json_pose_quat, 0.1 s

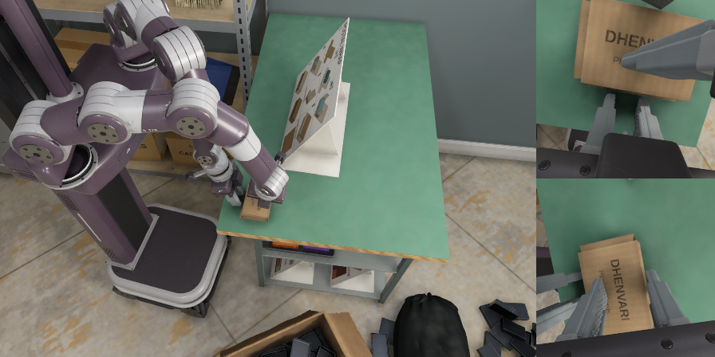R 455 -5 45, -20 32 -93, 98 11 -17, 47. L 372 -11 19, 24 4 -97, 12 -99 -1, 25. Base. Camera 649 -587 1035, -17 54 -83, 96 26 -2
{"right": {"position": [0.455, -0.005, 0.045], "rotation": [0.185, -0.666, -0.721, -0.053], "gripper": 0.047}, "left": {"position": [0.372, -0.011, 0.019], "rotation": [0.011, -0.991, -0.059, -0.121], "gripper": 0.025}, "base": [0.000, 0.000, 0.000]}

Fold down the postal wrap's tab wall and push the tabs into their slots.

{"right": {"position": [0.450, -0.034, 0.054], "rotation": [0.143, -0.663, -0.732, -0.068], "gripper": 0.043}, "left": {"position": [0.366, 0.016, 0.030], "rotation": [-0.007, -0.987, -0.054, -0.153], "gripper": 0.018}}
